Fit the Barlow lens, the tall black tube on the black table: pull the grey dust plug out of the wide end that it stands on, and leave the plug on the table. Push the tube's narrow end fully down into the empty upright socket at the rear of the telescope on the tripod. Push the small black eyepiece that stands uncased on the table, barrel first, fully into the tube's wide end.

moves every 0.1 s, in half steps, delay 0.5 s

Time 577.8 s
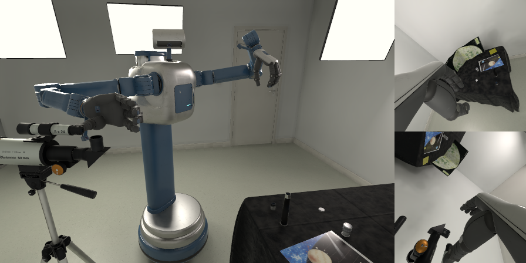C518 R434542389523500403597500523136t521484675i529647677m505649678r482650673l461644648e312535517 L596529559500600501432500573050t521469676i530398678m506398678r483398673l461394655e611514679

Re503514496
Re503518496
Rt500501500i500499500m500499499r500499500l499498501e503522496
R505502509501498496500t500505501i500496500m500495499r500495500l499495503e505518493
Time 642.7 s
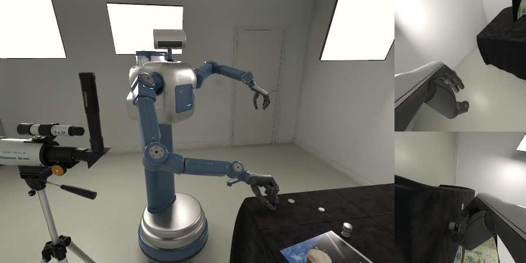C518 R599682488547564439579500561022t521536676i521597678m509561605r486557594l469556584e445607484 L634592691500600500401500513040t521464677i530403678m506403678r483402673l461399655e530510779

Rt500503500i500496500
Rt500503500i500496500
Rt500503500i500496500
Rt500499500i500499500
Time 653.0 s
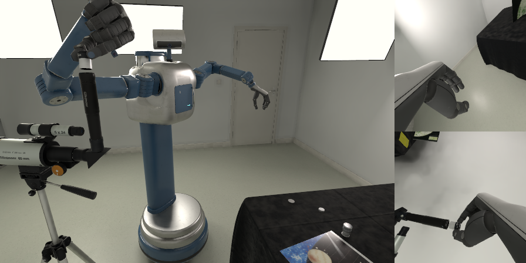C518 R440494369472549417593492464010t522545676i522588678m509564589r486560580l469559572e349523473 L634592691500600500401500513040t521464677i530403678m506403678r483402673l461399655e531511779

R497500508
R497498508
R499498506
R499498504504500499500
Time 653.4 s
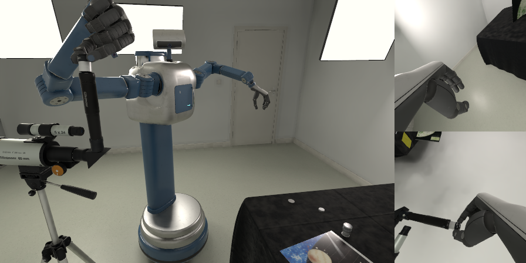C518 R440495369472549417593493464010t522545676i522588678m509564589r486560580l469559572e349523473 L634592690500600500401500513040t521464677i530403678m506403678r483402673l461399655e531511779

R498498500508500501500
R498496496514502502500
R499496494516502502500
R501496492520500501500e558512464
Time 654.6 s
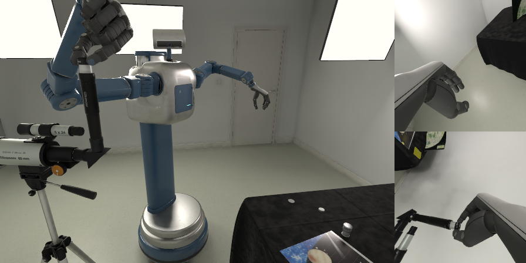C518 R440496368470563428593501463010t522545676i522588678m509564589r486560580l469559572e361526465 L634592690500600500401500513040t521464677i530403678m506403678r483402673l461399655e531510779

R502500500
hold
hold
hold
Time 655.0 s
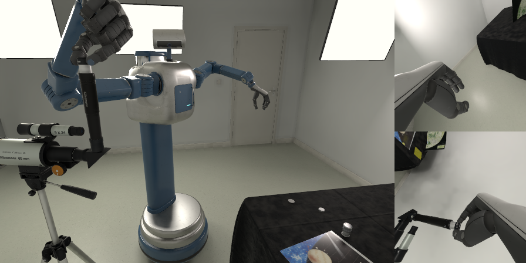C518 R440496368470563428593501463010t522545676i522588678m509564589r486560580l469559572e361526465 L634592691500600500401500513040t521464677i530403678m506403678r483402673l461399655e530510779

hold
R498502502
R498506502
R498508502
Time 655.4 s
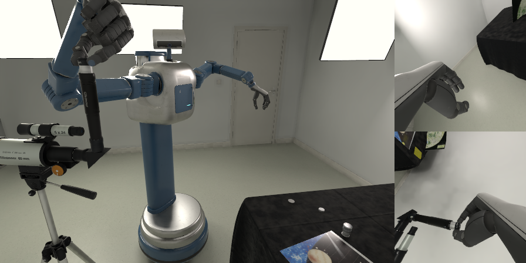C518 R440496368470563428593502463010t521545676i522588678m509564589r486560580l469559572e362526465 L634592690500600500401500513040t521464677i530403678m506403678r483402673l461399655e531510779

R498508502
R498508502
R498508502
R498508502
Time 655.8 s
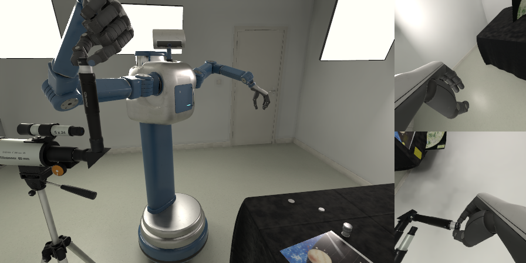C518 R440497368470563428593502463010t521545676i522588678m509564589r486560580l469559572e361526465 L634592690500600500401500513040t521464677i530403678m506403678r483402673l461399655e531510779

R498508502
R498508502
R498506502
R498498502
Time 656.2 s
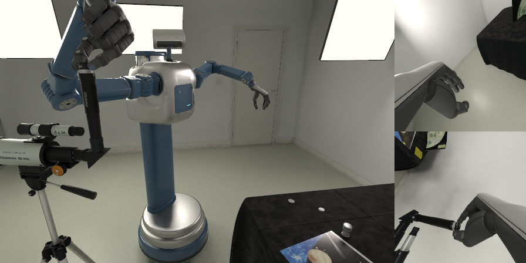C518 R440499368470563428593502463010t521545676i522588678m509564589r486560580l469559572e359526466 L634592691500600500401500513040t521464677i530403678m506403678r483402673l461399655e531510779

hold
hold
hold
R498498502
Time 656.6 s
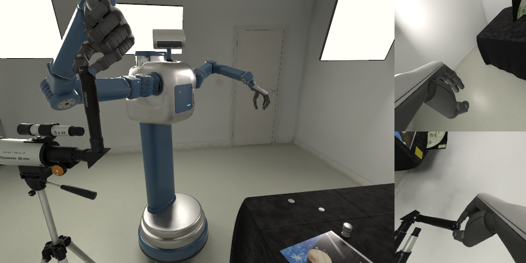C518 R440500368470563428593501463010t521545676i522588678m509564589r486560580l469559572e358526467 L634592691500600500401500513040t521464677i530403678m506403678r483402673l461399655e531510779

hold
Rt501508498r500501499
Rt501504499i501496499
Rt500499500i500501500r500499500
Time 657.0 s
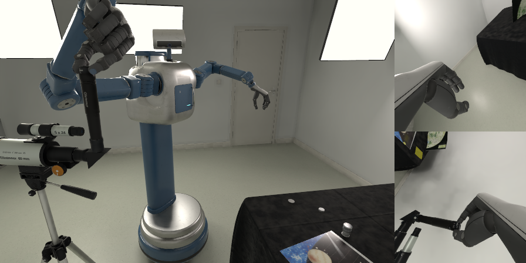C518 R440500368470563428593501463011t521545677i522588678m509564589r486561580l469559572e358526467 L634592690500600500401500513040t521464677i530403678m506403678r483402673l461399655e531510779

Rr500499500
hold
Rt500499500i499501500
Rt500498500i499502500
Rt500494500i499506500m500499502r500500502l500499502
Rt501493500i500506500m500501505r500499502
Rt500495500m500499507r500498508l501497507
Rt500498500m500498511r500498506l501498505
Rm500498509l501497505
Rm500501505r500500503l501498504
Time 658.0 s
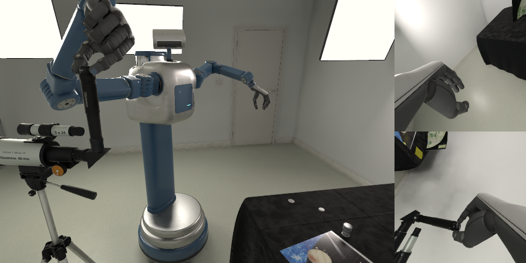C518 R440500368470563428593502463018t521540677i521594678m509564590r486560581l469559573e358526467 L634592690500600500401500513040t521464677i530403678m506403678r483402673l461399655e531510779

Rm500500503r500500503
Rm500500503r500500503
Rr500500503l500501502
Rm500500502r499500503
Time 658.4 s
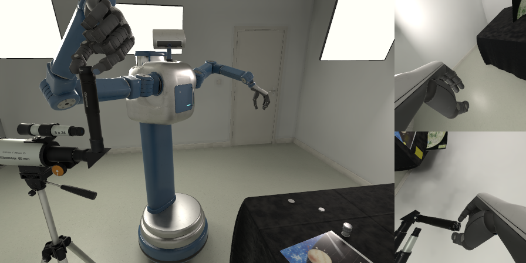C518 R440500368470563428593502463022t521536677i522597678m509562600r486558587l469556579e358526467 L634592690500600500401500513040t521464677i530403678m506403678r483402673l461399655e531510779

Rl500501502
R499496506t500496500i500503500m500500501
R501494510t500495500i500505500
R505488522
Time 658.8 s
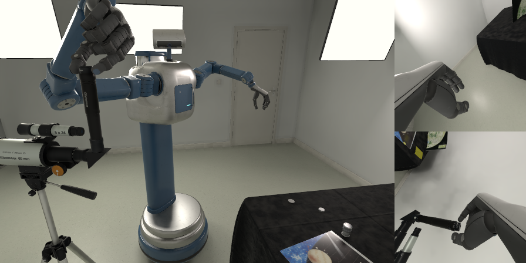C518 R440500368470563428593501463022t521536677i522597678m509562604r486558591l470554582e358526467 L634592690500600500401500513040t521464677i530403678m506403678r483402673l461399655e531510779

R510484533
R516472546
R521462558
R527450569
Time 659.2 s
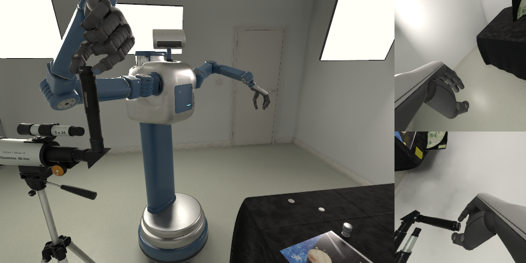C518 R440500368470563428593501463026t521533677i522599678m509562605r485558593l469555584e358526467 L634592690500600500401500513040t521464677i530403678m506403678r483402673l461399655e531510779

R530440577
R528440577
R525442569
R519456554
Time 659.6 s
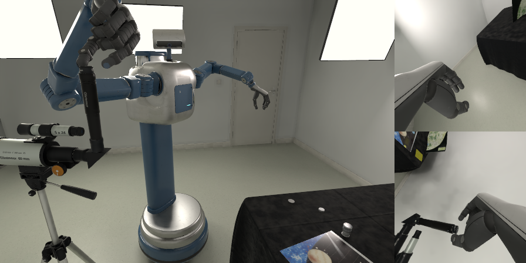C518 R444495377470563428593501463029t521531677i522602678m509562605r485558593l469555584e361526465 L634592690500600500401500513040t521464677i530403678m506403678r483402673l461399655e531510779

R510470535
R502486518
R499494506
hold
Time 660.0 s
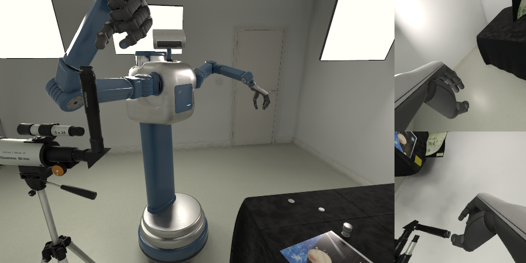C518 R450484391471563428593501463029t521531677i522602678m509562605r485558593l469555584e371526460 L634592690500600500401500513040t521464677i530403678m506403678r483402673l461399655e531510779

hold
hold
hold
hold
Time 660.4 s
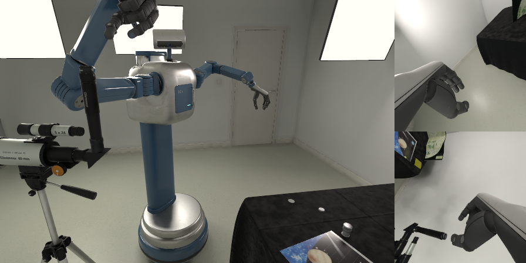C518 R452480396470563428593501463029t521531677i522602678m509562605r485558593l469555584e376525458 L634592691500600500401500513040t521464677i530403678m506403678r483402673l461399655e531510779

hold
hold
hold
hold
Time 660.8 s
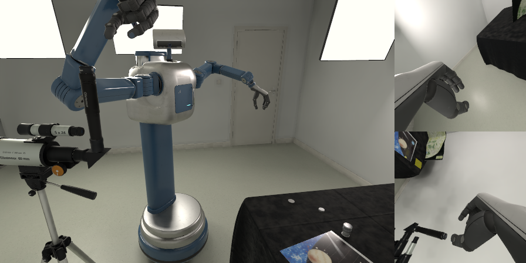C518 R452480396470563428593502463029t521531677i522602678m509562605r485558593l469555584e376525458 L634592691500600500401500513040t521464677i530403678m506403678r483402673l461399655e530510779

hold
hold
hold
hold
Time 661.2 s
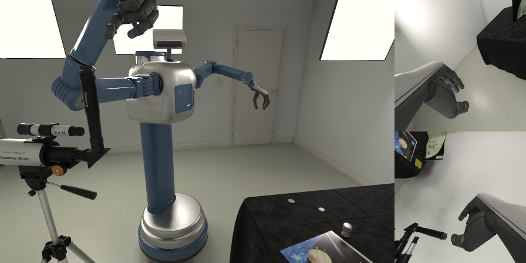C518 R452480396470563428593502463029t521531677i522602678m509562605r485558593l469555584e377525458 L634592691500600500401500513040t521464677i530403678m506403678r483402673l461399655e530510779

hold
hold
hold
hold
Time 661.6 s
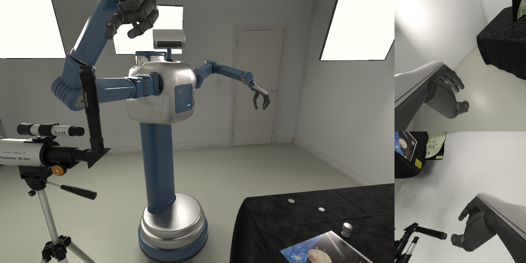C518 R452480396470563428593502463029t521531677i522602678m509562605r485558593l469555584e376525458 L634592691500600500401500513040t521464677i530403678m506403678r483402673l461399655e530510779

done
